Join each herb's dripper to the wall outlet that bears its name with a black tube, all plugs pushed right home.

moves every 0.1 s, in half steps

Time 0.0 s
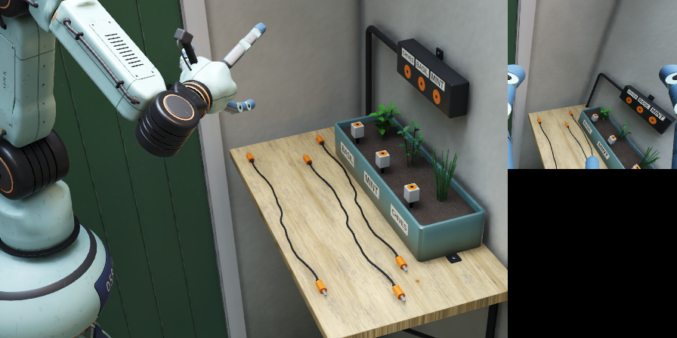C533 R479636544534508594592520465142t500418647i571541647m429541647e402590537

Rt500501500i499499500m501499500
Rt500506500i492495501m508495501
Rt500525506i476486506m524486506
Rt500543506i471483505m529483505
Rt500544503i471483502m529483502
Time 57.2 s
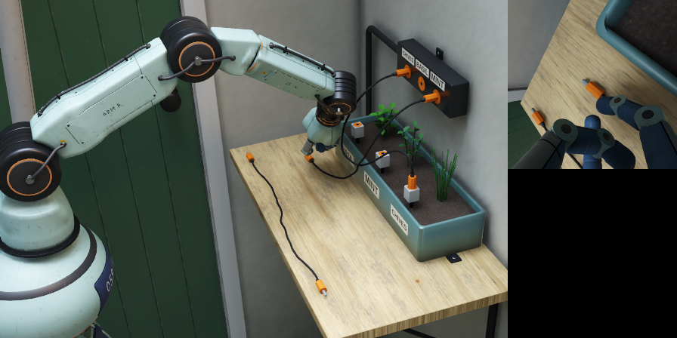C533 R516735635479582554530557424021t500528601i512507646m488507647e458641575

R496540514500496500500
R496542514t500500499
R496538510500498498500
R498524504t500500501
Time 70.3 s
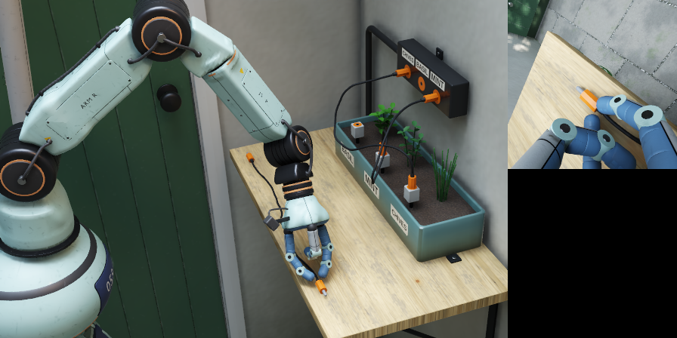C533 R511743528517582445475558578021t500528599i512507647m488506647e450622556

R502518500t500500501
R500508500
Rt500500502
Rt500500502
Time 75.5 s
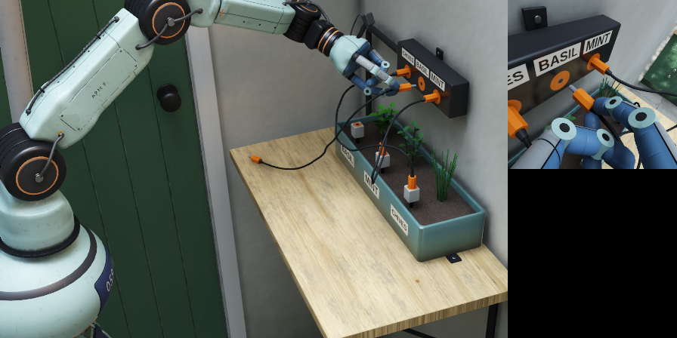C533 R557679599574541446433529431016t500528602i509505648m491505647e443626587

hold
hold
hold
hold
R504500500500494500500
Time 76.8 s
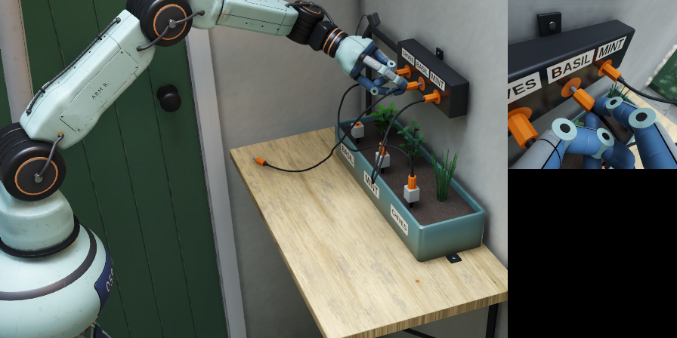C533 R561679601577540451438530428017t500528602i509505648m491505648e444627586

R502500500
hold
R504500502
R510500504
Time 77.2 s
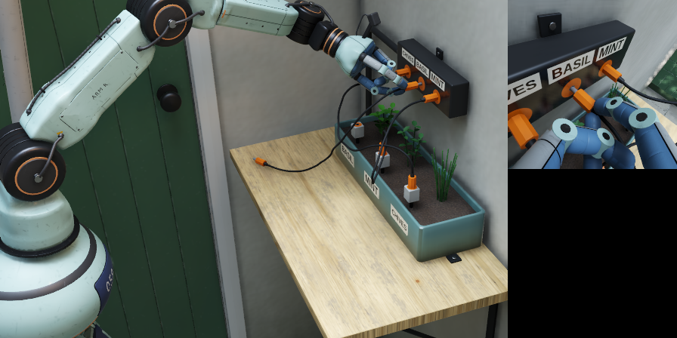C533 R561679601577540451438530428017t500528602i509506648m491506648e444627586

R524500511
R543498522
R543496522
R529498515i491493496m509493496
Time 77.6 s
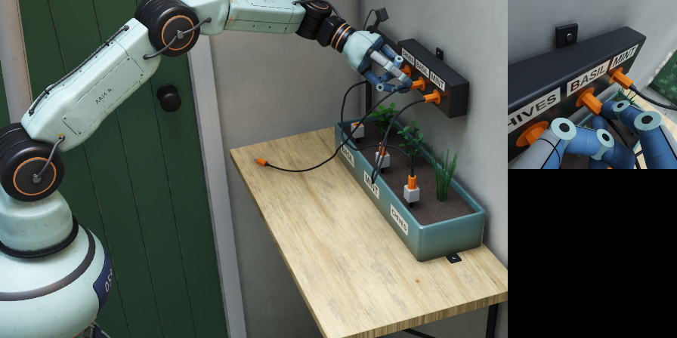C533 R566678604576541450437530428027t500528602i508516648m491516649e448635589

R514506500
R496510488
R491510484m509490495
R496508488i490496495m508496496
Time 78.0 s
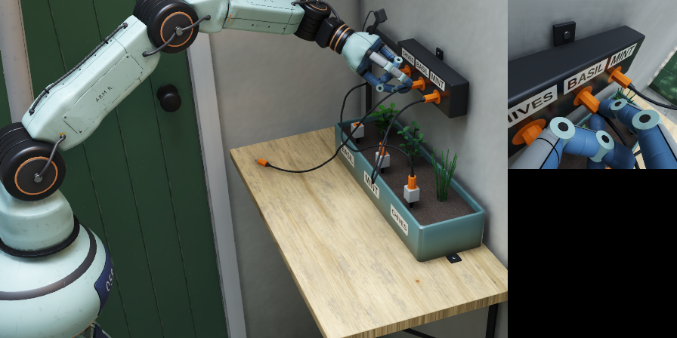C533 R565679603577540451438530428021t500528602i509510648m491510648e446631588

Ri491501496m508501497
hold
hold
Rt500500498i507497499m493496499
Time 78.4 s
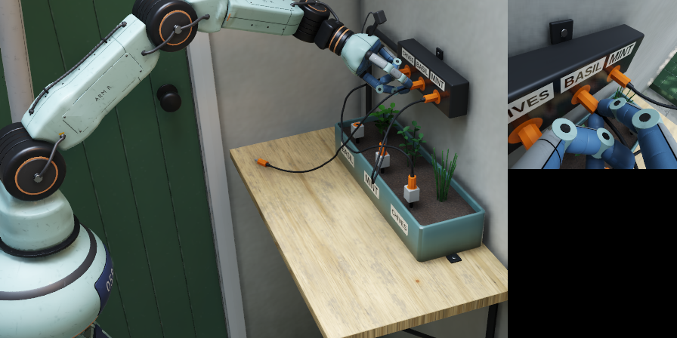C533 R564679602577540451438530427020t500528602i509509648m491509648e446630587

Rt500500497i510495499m489494499
Ri511494499m489494499
R502500500t500500499i505497499m496498499
Rt500500501i496501500m504502500
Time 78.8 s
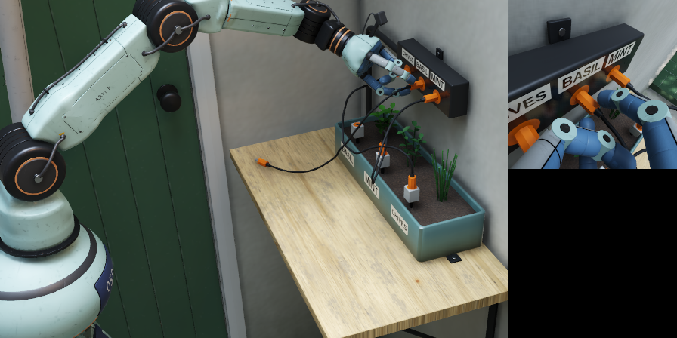C533 R565679602577540451438530427029t500528599i519503646m481503647e446631587

Ri493503500m506503500
Rt500500502m505502500
Rt500500502m503501500
Ri497501500
Ri496501500m502500500
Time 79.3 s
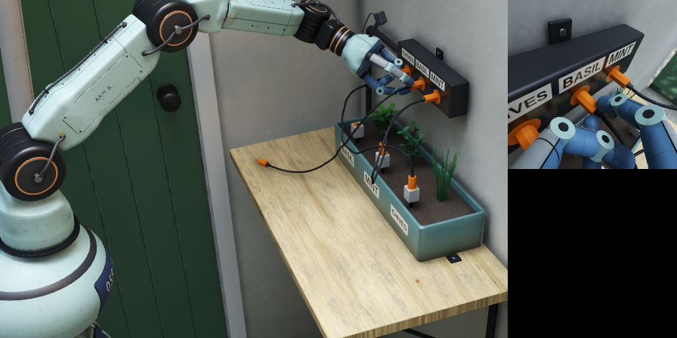C533 R565679602577540451438530427022t500528602i513507647m487507647e446631587

Ri495501500m503501500
Ri494500499m504501500
R498498500t500500499i495499498m504500499
R484484507504504498500i496498497
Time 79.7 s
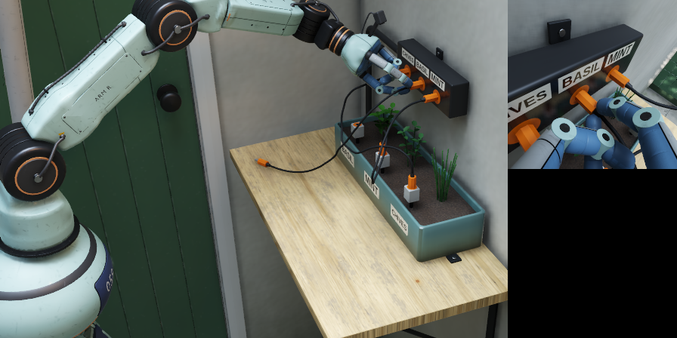C533 R564679602577540451438531428020t500528602i509508647m489508647e446630587

R466472513512508498500i499497497m503498497
R450476510530520497500i502498499m501498498
R444488504546534494500t500500501i504500501m498500500
R450504502554542492500i503501502
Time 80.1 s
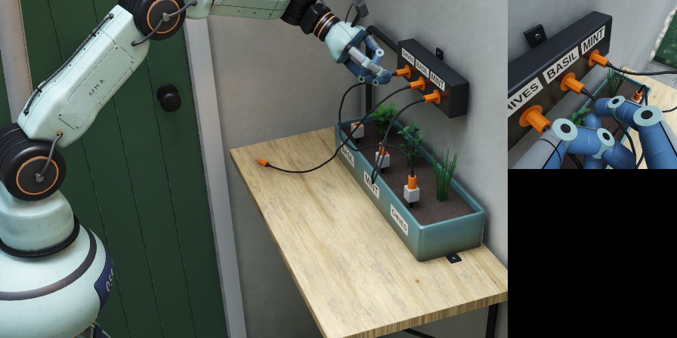C533 R553675604570551449428550451018t500528602i510505645m490506645e441624587

R460516507554544492500t500500498m497501502
R464522509552548492500t500499497i501501501
R464524509550552492500
R464524509548554492500
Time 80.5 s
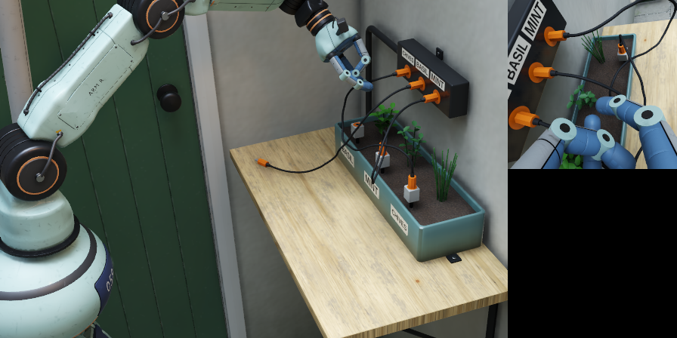C533 R544680605554567450424564504020t500527599i511506646m488507647e441623587

R466524509546554494500
R466526507544556494500
R466526507542560493500t500501501
R468526509538560495500t500501502
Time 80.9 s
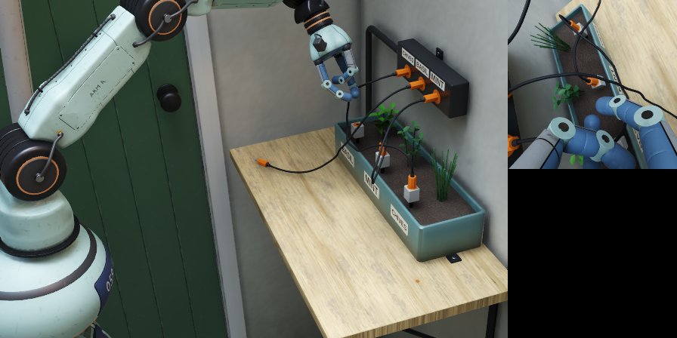C533 R536686607537581455440558555020t500528600i511506646m488507647e442625587

R468528509536562495500t500501502
R468528509532564497500t500501502
R468526509530564497500t500500501
R468528509528566499500t500499498
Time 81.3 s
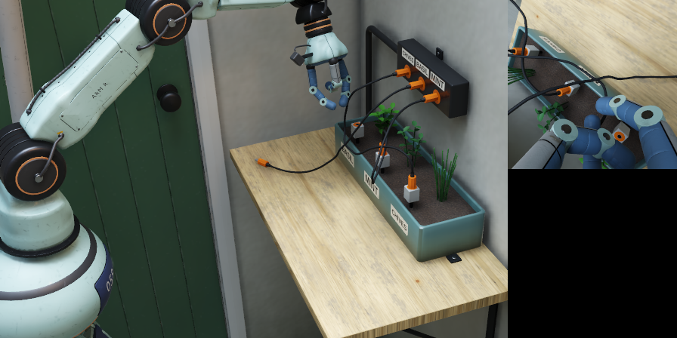C533 R528693610519591463478541588021t500528602i511506646m488507647e444627586

R466526509528568499500
R468526509524568501500
R468526509522568503500t500500499
R468528511520570505500
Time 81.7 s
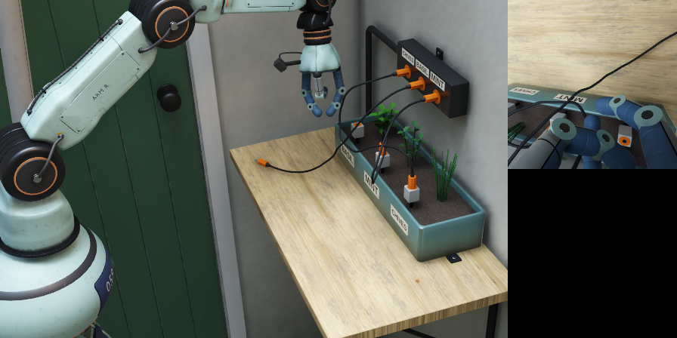C533 R520699612502597475527524593020t500528599i511506646m488507647e446627584

R468526511518570507500t500500501
R468526511516570509500
R468526513514570510500t500500502
R467526515512572512500t500501502
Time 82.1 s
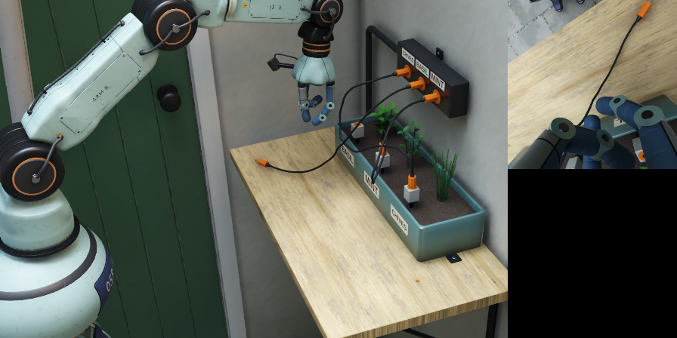C533 R513705615485598490571518569020t500528601i511506646m488507647e447628582

R469526515508570514500t500501501
R469524515505570516500t500500498
R467524517505570516500
R467524517505572518500t500499498
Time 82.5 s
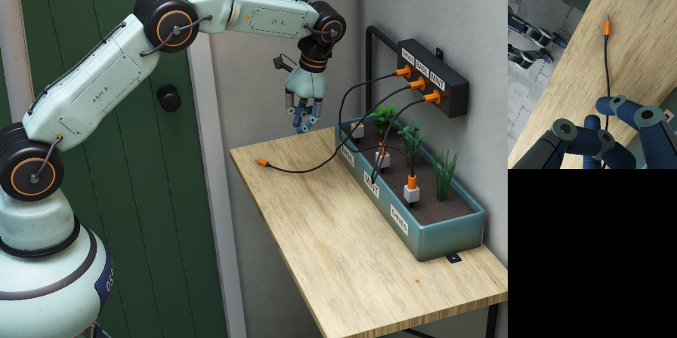C533 R505711619472596506594526524021t500528599i511506646m488507647e448627579

R467522519503570522500
R469522521501568526500
R471524521499566526500t500500501
R471528521499568528500
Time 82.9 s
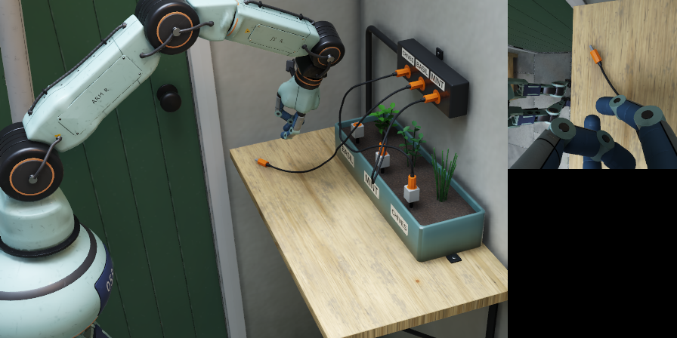C533 R498716625462589524586544475020t500527599i511506646m488507647e449627576

R471532523499564530500t500501502
R473552527497554528500t500501502
R477572531497542522500
R487574526500522512500t500499498
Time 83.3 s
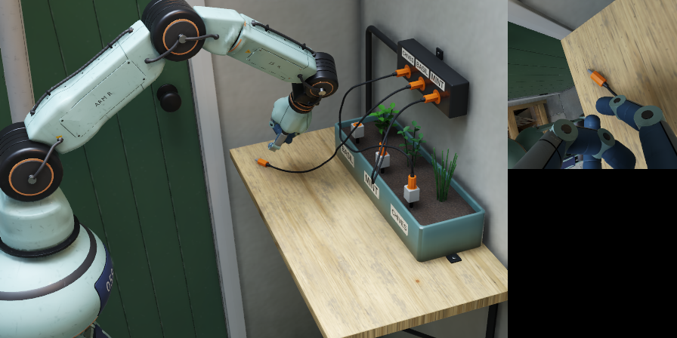C533 R492728631457582538562557446021t500528602i511506646m488507647e451631576

R500560514
R504534504
R502512500500500500500
hold
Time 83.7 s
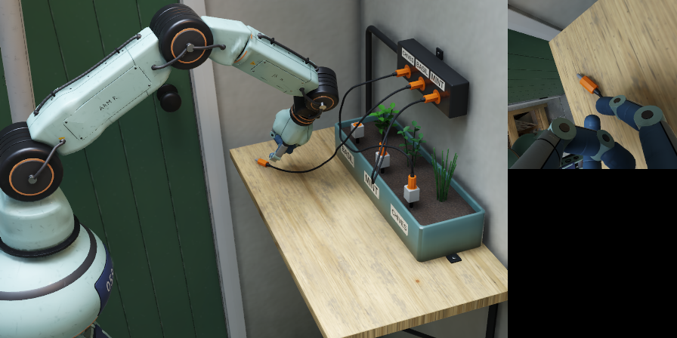C533 R493735632457582539561558445020t500527599i511506646m488507647e454636578

Rt500500501
R498502502t500501501
R490516510t500501502
R481532517t500501502
R479538519500502498500t500500501
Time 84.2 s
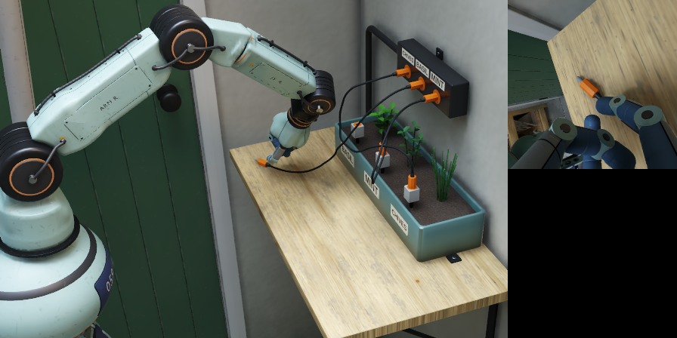C533 R490738634457582538561558445021t500528601i511506646m488507647e454637579

R481538517t500499498
R488530510
R496520504
hold
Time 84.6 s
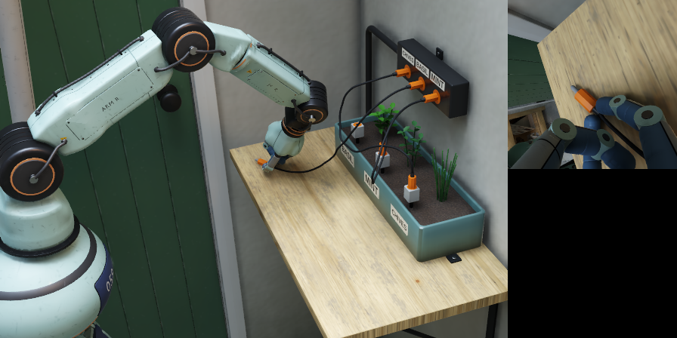C533 R488745637458582539561557445020t500527599i511506646m488507647e454639581

R500502500
hold
Rt500501501
Rt500501502i496498500m503499500
Rt500501502m506497500
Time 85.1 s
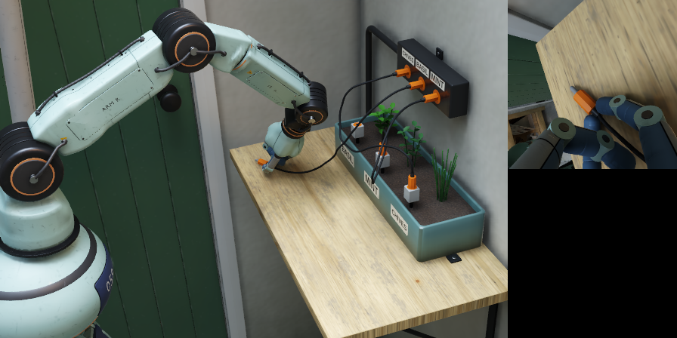C533 R488745637458582539561557445020t500528600i511506647m488506647e455639581

Ri495498500m506498500
Rt500499498i493497499m507498500
Rm509498498
Ri490497497m511498496
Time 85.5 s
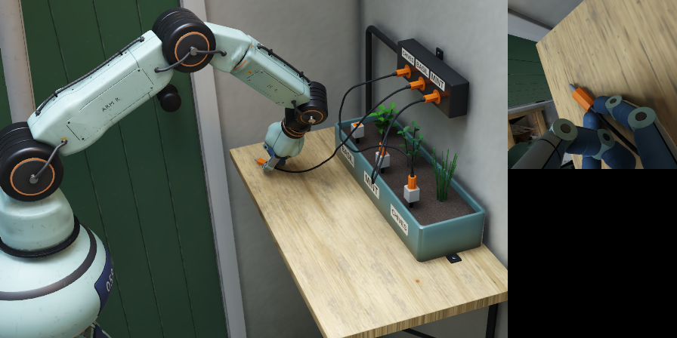C533 R488745636458582539561557445017t500528600i510504649m491504649e454639581

Ri487497494m511498494
Ri486498493m509501495
Ri487500494m508503496
hold
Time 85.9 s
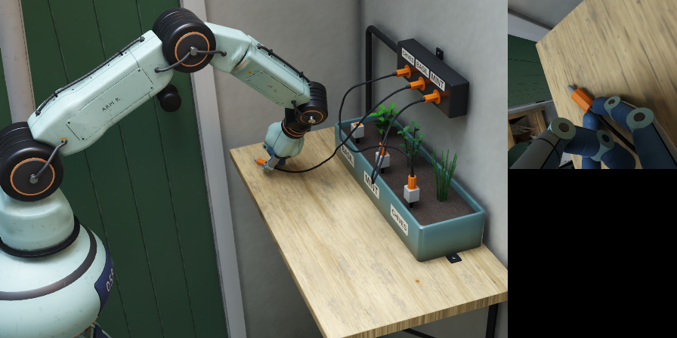C533 R488745637458582539561557445016t500527599i508504648m490504648e454639581

hold
R500492500
R500482500
R500474500
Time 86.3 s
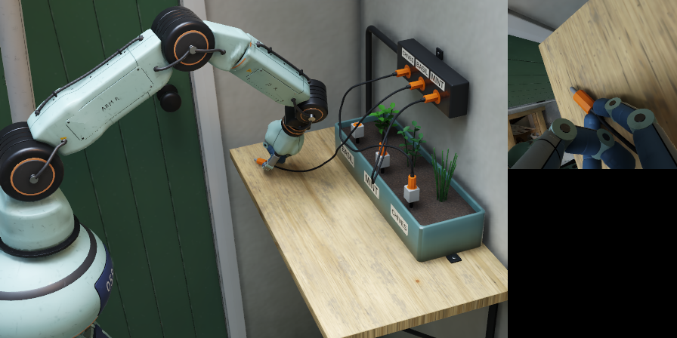C533 R488743637458582539561557445017t500527599i508506648m489506648e454638581

R500468500
R500466500
R500472500
R500484500
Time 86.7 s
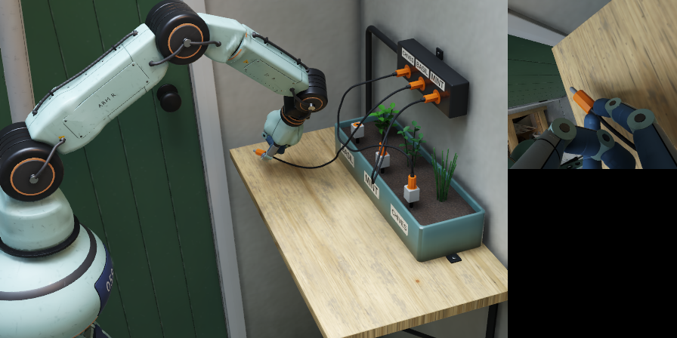C533 R488736637458582539561557445017t500527599i508506648m489506649e452634580

R500494500
hold
hold
R504476500
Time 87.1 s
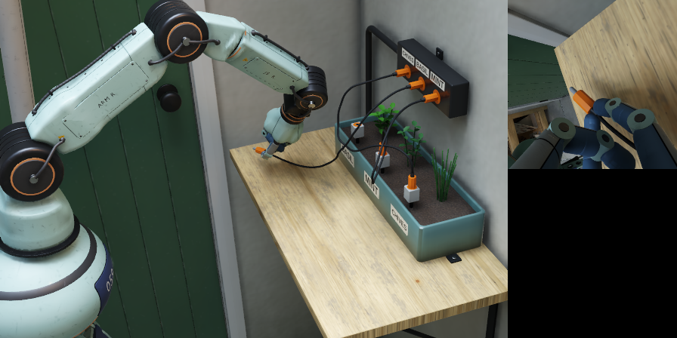C533 R488735637458582539561557445017t500527599i508506648m489506649e452634580

R510450500496498500500
R526440499484494495500
R538444499470490491500
R544458500463488485500
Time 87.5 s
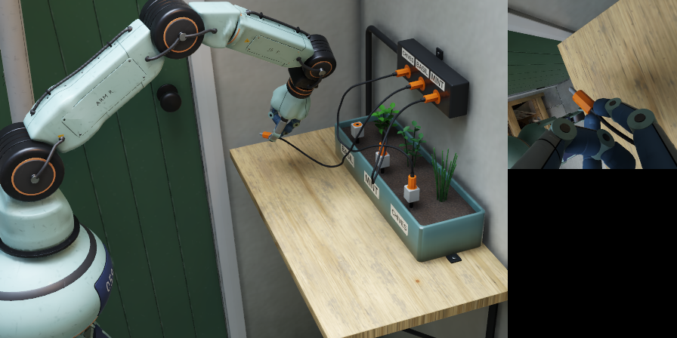C533 R494723636461589524566545440017t500527599i508506648m489506649e450632582

R544474500459486481500
R544482500457488476500
R544486500459488471500
R542486499461488469500
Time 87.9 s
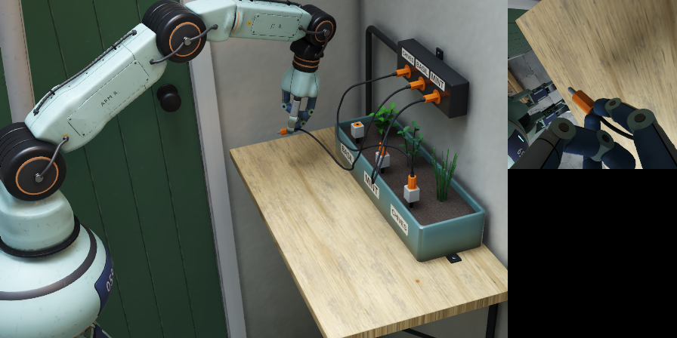C533 R505719635478597492578512438017t500527599i508506648m489506649e449638591

R540482499463488467500
R540478499467488463500
R538476499469488459500
R536476499473488457500
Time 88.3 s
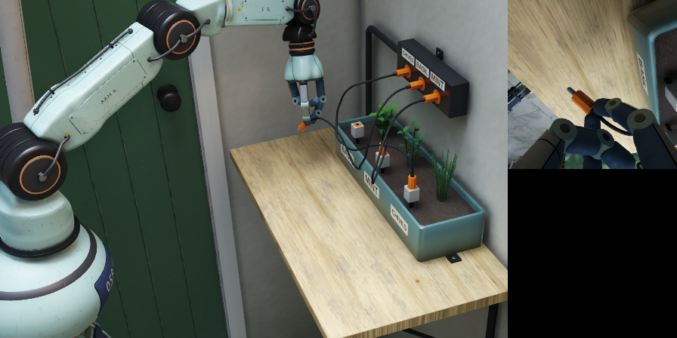C533 R514713634507594468580475446017t500527599i508506648m489506649e445640598

R534474499475488457500
R532472497480486455500
R532470497484484453500
R530468497486484453500
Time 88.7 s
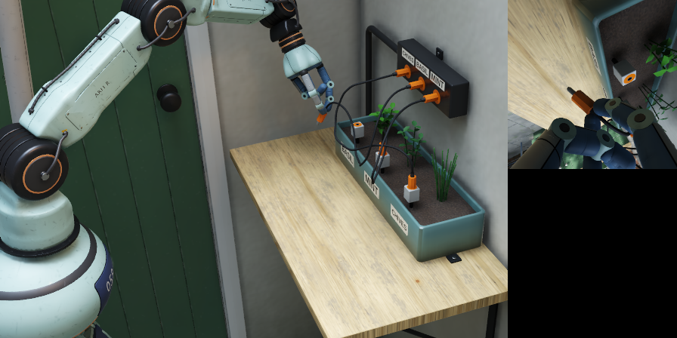C533 R523706633541581458571443459017t500527599i508506648m489506649e439633600

R530470497488482454500
R532472495492480454500
R536474493496480456500
R546486492497486466500
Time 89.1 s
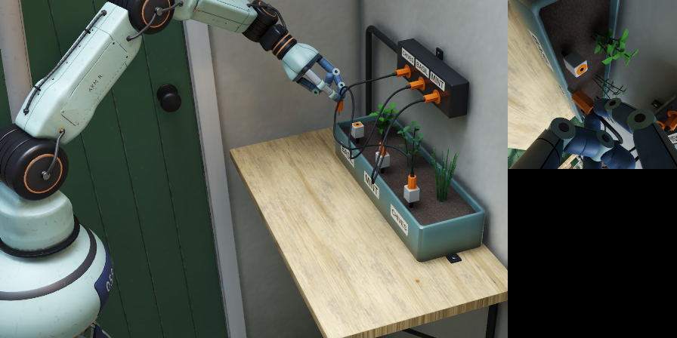C533 R531700632570560462553420471017t500527599i508506648m489506649e434625598

R552502490499492480500
R540518491
R522524495500498498500
R508516498
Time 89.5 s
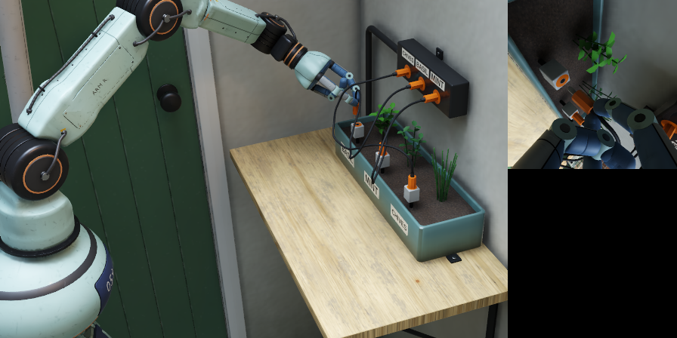C533 R539703631575556464549417472017t500527599i508506648m489506649e437629598

R500506498
hold
hold
R502510500498500498500
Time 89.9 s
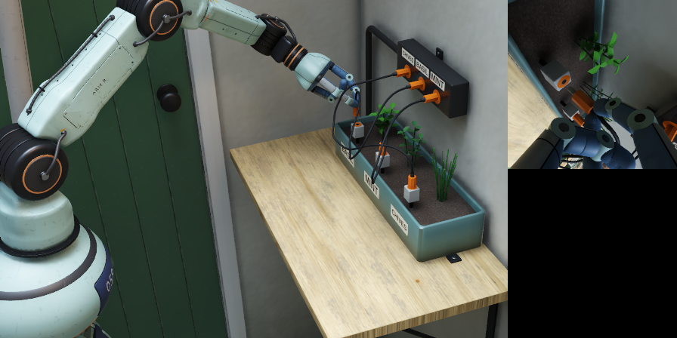C533 R539704631575556464548417472017t500527599i508506648m489506649e438629598

R504520498496500498500
R504520498
R502514500498500500500
R500508500
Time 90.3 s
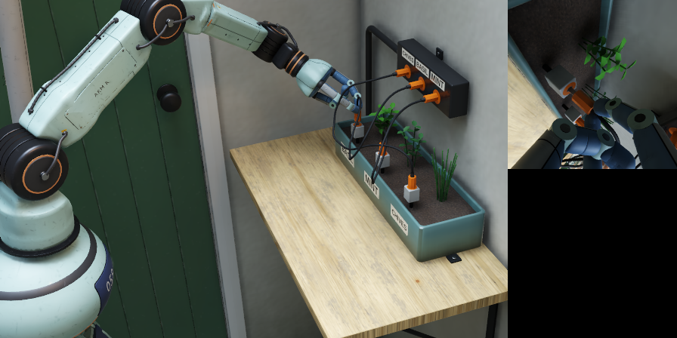C533 R539707630575554463548416474017t500527599i508506648m489507649e439632600

hold
hold
hold
R500508500
R498518500
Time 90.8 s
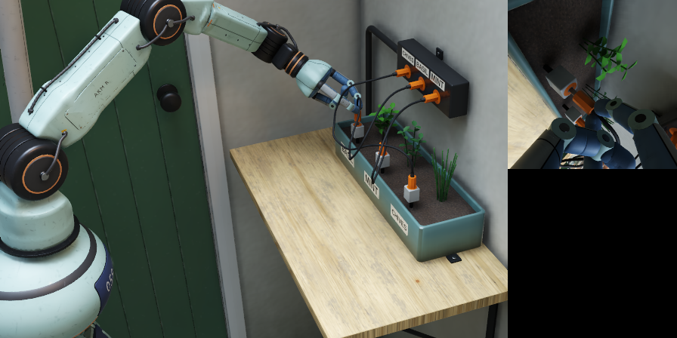C533 R539708630575554463548416474018t500527599i508507648m489508649e439632600

R494538504
R490552506
R494542504t500501502i500491497m510494495
Rt500501503i500489498
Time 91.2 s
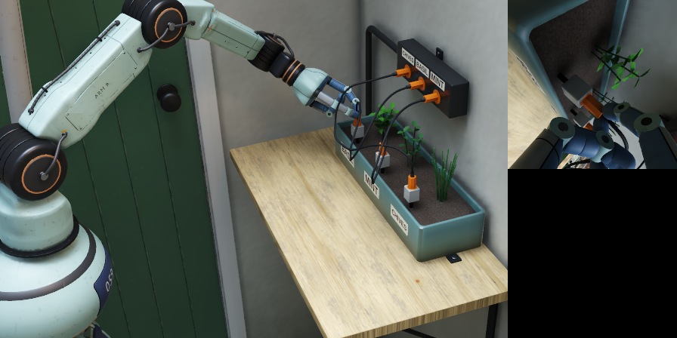C533 R537713631576553463547415474029t500527600i508518649m489518650e439635602

R508504496i499489498m507491497
R514488494
R512490496m507493497
Ri497498499m508499497
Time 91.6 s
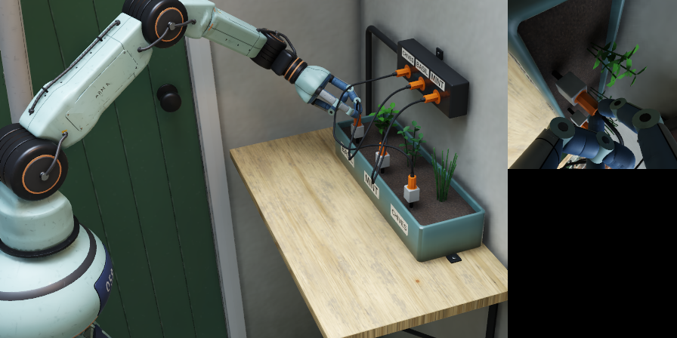C533 R539711631575554462547416474022t500528602i509509648m490511649e439634601

hold
hold
Ri507496499m493495499
Ri511495499m489494499
R504502498i511494499m489494499
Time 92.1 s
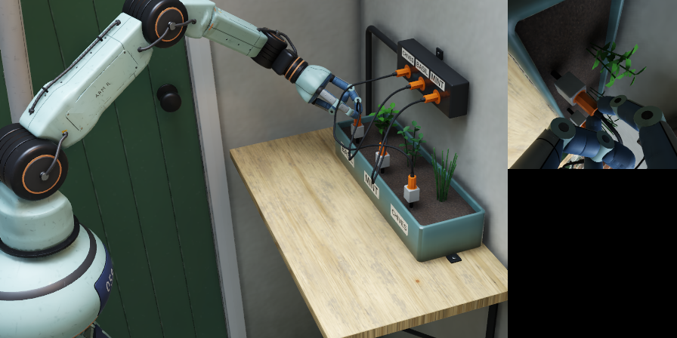C533 R539711630575554463548416474025t500528602i514506647m485507648e440634600

Ri503498499m493495498
Rt500500499i495501500m504500499
Rt500500498i493503499m508502499
Rt500500499i494502500m508503500
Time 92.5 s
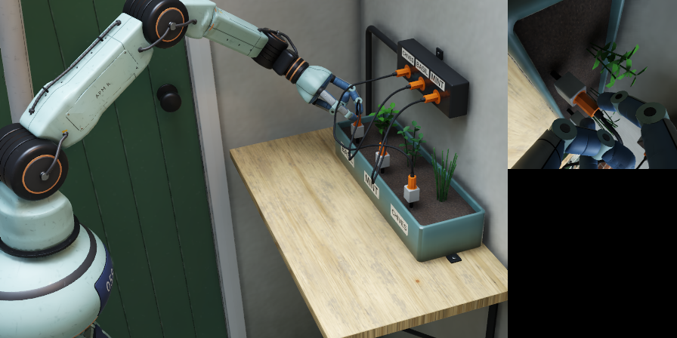C533 R539712630575554463548416474025t500528601i515506647m483505647e440634600

hold
Rt500500501m505502500
Rt500500502i497501500m507502499
Ri495501499m509502498
Ri494501498m510501497
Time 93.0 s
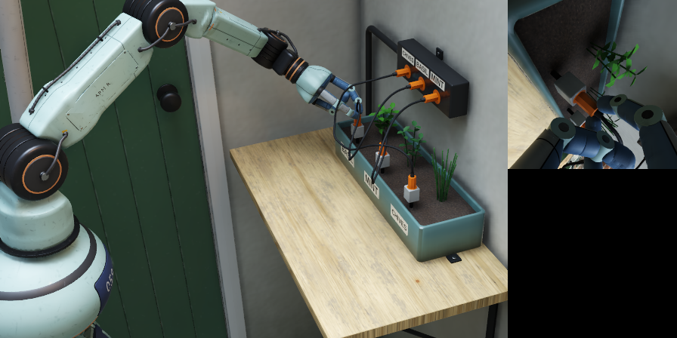C533 R539711630575554463548416474022t500528602i512507647m489509647e440634600

R498502502m508498496
R480500509i495498497m506496496
R457498517500500504500i496496497m504493496
R433496516499500518500t500500499i502498500m495497501
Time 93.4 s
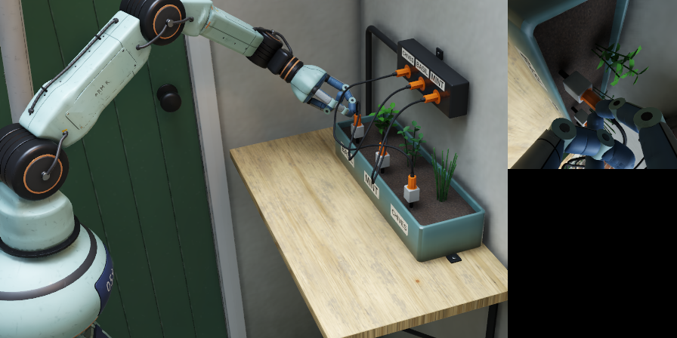C533 R534711632575555463549417474016t500528603i508507645m494506644e437632601

R422492505499502532500
R418490487501500540500m496502502
R425492469504500544500t500499497
R432494452510498544500
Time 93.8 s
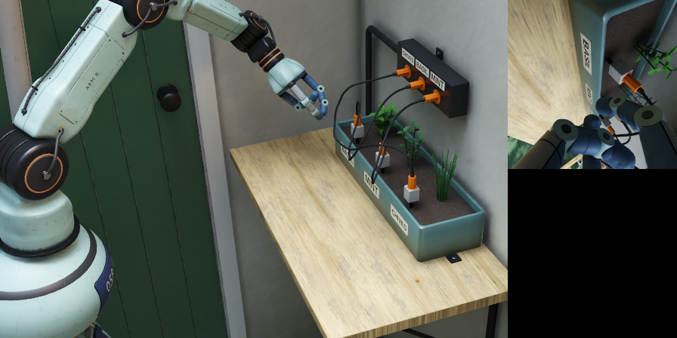C533 R517710630557573463569433474020t500528601i511507646m488506646e431621596

R438494436515496543500
R451492418521494539500
R465490405525494535500
R476488395527494527500
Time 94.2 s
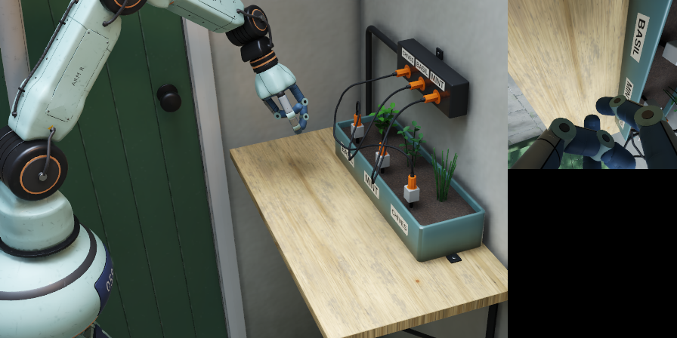C533 R505709613536591477586459470020t500527599i511507646m488506646e427607580

R482488393529494519500t500501501
R486488391530494511500
R490488392530496503500t500501502
R490488396526498497500t500500501
